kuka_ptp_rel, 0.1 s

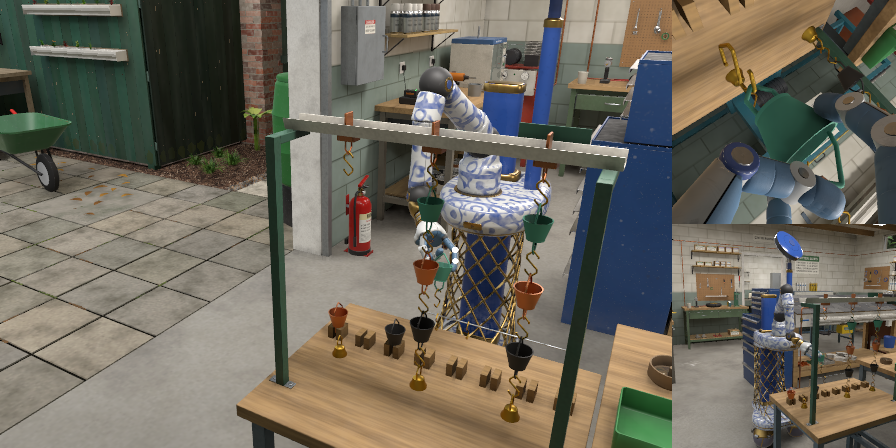R joints 19 46 4 128 -57 -52 -9, 556 45 248, 66 52 -53, 26 51 82, 48, tips 0 28 102, 31 14 149, -32 12 148. Torso joints 571. Base. Camera 1873 475 910, -81 -46 -37, -49 87 0

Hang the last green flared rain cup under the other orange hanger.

PTP_REL {A1 -0.34, A2 -1.30, A3 0.43, A4 0.76, A5 4.24, A6 0.44, A7 0.65}
GRIP(33.4)
